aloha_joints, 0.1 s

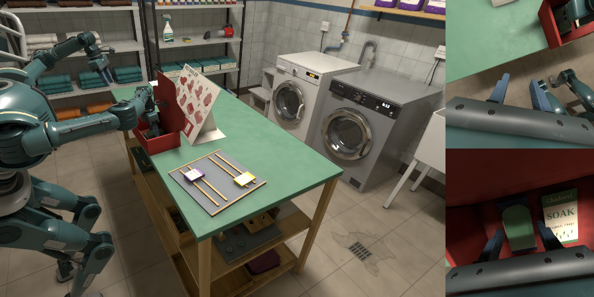R joints 90 1 -99 64 88 -79 63, 542 38 26, 12 0 -99, 0 -100 0, 64. L joints 97 68 -69 113 99 -98 12, 426 287 219, 24 -15 -96, -58 -81 -2, 40. Torso joints 335. Base. Camera 190 -1054 697, 48 67 -57, 83 -56 4
[1.696, 1.191, -1.212, 1.979, 1.734, -1.708, 0.205, 0.36, 1.579, 0.023, -1.720, 1.115, 1.534, -1.384, 1.105, 0.58, 0.335, 0.000, 0.000, 0.000]

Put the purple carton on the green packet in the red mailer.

[1.696, 1.191, -1.212, 1.980, 1.734, -1.708, 0.206, 0.36, 1.645, 0.028, -1.666, 1.121, 1.569, -1.461, 1.096, 0.58, 0.336, 0.000, 0.000, 0.000]
